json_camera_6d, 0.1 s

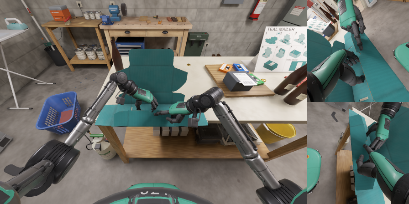R 106 101 527, 10 72 69, -83 -32 46, 0, tips 32 81 83, 35 148 90, 6 40 64, -10 38 59, -21 37 55. L -37 43 595, 0 67 74, -100 2 -2, 50, tips 15 -15 124, 21 -80 125, 4 -79 125, -13 -80 122, -27 -82 109. Base. Head 0 45. Camera 1386, 0 -67 -74
{"right": {"position": [0.106, 0.101, 0.527], "rotation": [-0.549, 0.617, -0.564, -0.830, -0.321, 0.456], "gripper": 0.000, "thumb": [0.032, 0.081, 0.083], "index": [0.035, 0.148, 0.090], "middle": [0.006, 0.040, 0.064], "ring": [-0.010, 0.038, 0.059], "little": [-0.021, 0.037, 0.055]}, "left": {"position": [-0.037, 0.043, 0.595], "rotation": [0.031, 0.744, -0.668, -1.000, 0.023, -0.020], "gripper": 0.050, "thumb": [0.015, -0.015, 0.124], "index": [0.021, -0.080, 0.125], "middle": [0.004, -0.079, 0.125], "ring": [-0.013, -0.080, 0.122], "little": [-0.027, -0.082, 0.109]}, "base": [0.000, 0.000, 0.000], "head": [0.002, 0.786]}

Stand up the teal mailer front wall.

{"right": {"position": [0.110, 0.102, 0.536], "rotation": [-0.549, 0.615, -0.566, -0.815, -0.242, 0.527], "gripper": 0.000, "thumb": [0.032, 0.081, 0.083], "index": [0.032, 0.139, 0.102], "middle": [0.006, 0.040, 0.064], "ring": [-0.010, 0.038, 0.059], "little": [-0.020, 0.037, 0.055]}, "left": {"position": [-0.038, 0.047, 0.599], "rotation": [0.029, 0.739, -0.673, -1.000, 0.015, -0.027], "gripper": 0.051, "thumb": [0.014, -0.014, 0.125], "index": [0.021, -0.083, 0.126], "middle": [0.004, -0.079, 0.125], "ring": [-0.013, -0.079, 0.122], "little": [-0.027, -0.082, 0.109]}, "base": [0.000, 0.000, 0.001], "head": [0.001, 0.786]}
